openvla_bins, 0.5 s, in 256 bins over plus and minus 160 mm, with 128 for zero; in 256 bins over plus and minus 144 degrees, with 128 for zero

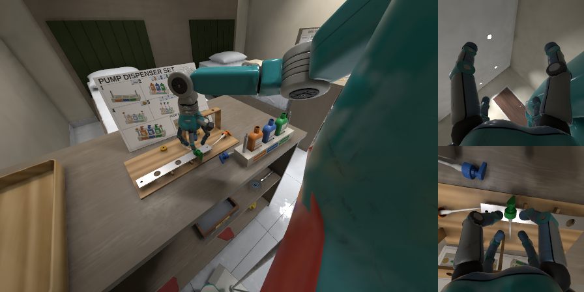R -89 -12 533, 2 76 65, -100 5 -2, 40, tips 0 -27 123, 27 0 123, 0 27 123, -27 0 123. L -185 -163 -239, 81 -35 -47, -3 78 -62, 126, tips 0 73 123, 73 0 123, 0 -73 123, -73 0 123. Base. Head -52 41. Camera 1212, 0 -75 -66

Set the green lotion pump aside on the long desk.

128 147 145 128 129 129 76 128 129 128 127 128 128 128 127 128 129 128 128 128 128 128 128 128 128 255 128 128 128 128 128 128 128 128 128 128 128 128 128 128 128 128 128
